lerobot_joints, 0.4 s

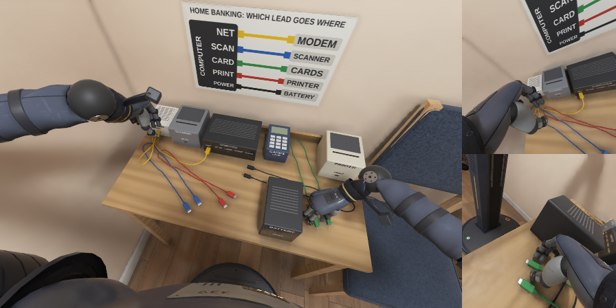R joints 25 53 -50 94 94 -74 -80, 368 -242 21, -13 -3 -99, -24 97 0, 25, tips 15 27 125, 24 67 125, 6 67 125, -10 41 66, -21 39 60. L joints 92 76 -100 129 -130 66 -99, 482 292 257, 4 -13 -99, -96 -27 0, 24, tips 15 -27 124, 24 -66 125, 7 -66 125, -10 -40 66, -21 -39 60. Torso joints 744. Base. Head 9 54. Camera 122 11 685, 57 9 -81, 15 -99 0
{"right_j1.pos": 25.1, "right_j2.pos": 52.7, "right_j3.pos": -49.8, "right_j4.pos": 93.7, "right_j5.pos": 93.6, "right_j6.pos": -74.2, "right_j7.pos": -79.8, "right_grip.pos": 26, "right_thumb_x.pos": 14.9, "right_thumb_y.pos": 27.0, "right_thumb_z.pos": 124.6, "right_index_x.pos": 23.9, "right_index_y.pos": 66.8, "right_index_z.pos": 125.4, "right_middle_x.pos": 6.1, "right_middle_y.pos": 67.1, "right_middle_z.pos": 125.2, "right_ring_x.pos": -9.7, "right_ring_y.pos": 40.5, "right_ring_z.pos": 66.3, "right_little_x.pos": -21.4, "right_little_y.pos": 39.1, "right_little_z.pos": 60.0, "left_j1.pos": 92.2, "left_j2.pos": 75.6, "left_j3.pos": -100.0, "left_j4.pos": 129.1, "left_j5.pos": -129.6, "left_j6.pos": 66.4, "left_j7.pos": -98.7, "left_grip.pos": 25, "left_thumb_x.pos": 14.8, "left_thumb_y.pos": -27.4, "left_thumb_z.pos": 124.5, "left_index_x.pos": 23.6, "left_index_y.pos": -65.9, "left_index_z.pos": 125.0, "left_middle_x.pos": 6.5, "left_middle_y.pos": -66.2, "left_middle_z.pos": 125.5, "left_ring_x.pos": -9.6, "left_ring_y.pos": -40.4, "left_ring_z.pos": 65.6, "left_little_x.pos": -21.4, "left_little_y.pos": -38.8, "left_little_z.pos": 59.6, "t1.pos": 743.9, "forward.pos": 0.0, "left.pos": 0.0, "turn_left.pos": 0.0, "pan.pos": 8.6, "tilt.pos": 54.4}

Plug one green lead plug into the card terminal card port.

{"right_j1.pos": 25.0, "right_j2.pos": 52.4, "right_j3.pos": -49.9, "right_j4.pos": 93.2, "right_j5.pos": 93.5, "right_j6.pos": -74.1, "right_j7.pos": -80.2, "right_grip.pos": 26, "right_thumb_x.pos": 15.0, "right_thumb_y.pos": 27.5, "right_thumb_z.pos": 124.7, "right_index_x.pos": 24.0, "right_index_y.pos": 67.1, "right_index_z.pos": 125.3, "right_middle_x.pos": 6.0, "right_middle_y.pos": 67.1, "right_middle_z.pos": 125.1, "right_ring_x.pos": -9.7, "right_ring_y.pos": 40.6, "right_ring_z.pos": 66.2, "right_little_x.pos": -21.3, "right_little_y.pos": 39.1, "right_little_z.pos": 60.1, "left_j1.pos": 92.2, "left_j2.pos": 75.5, "left_j3.pos": -100.0, "left_j4.pos": 129.1, "left_j5.pos": -129.6, "left_j6.pos": 66.4, "left_j7.pos": -98.7, "left_grip.pos": 25, "left_thumb_x.pos": 15.0, "left_thumb_y.pos": -27.4, "left_thumb_z.pos": 124.5, "left_index_x.pos": 22.7, "left_index_y.pos": -65.4, "left_index_z.pos": 124.8, "left_middle_x.pos": 6.5, "left_middle_y.pos": -66.2, "left_middle_z.pos": 125.5, "left_ring_x.pos": -9.6, "left_ring_y.pos": -40.5, "left_ring_z.pos": 65.6, "left_little_x.pos": -21.3, "left_little_y.pos": -38.8, "left_little_z.pos": 59.7, "t1.pos": 743.8, "forward.pos": 0.1, "left.pos": 0.0, "turn_left.pos": 0.0, "pan.pos": 8.5, "tilt.pos": 54.4}
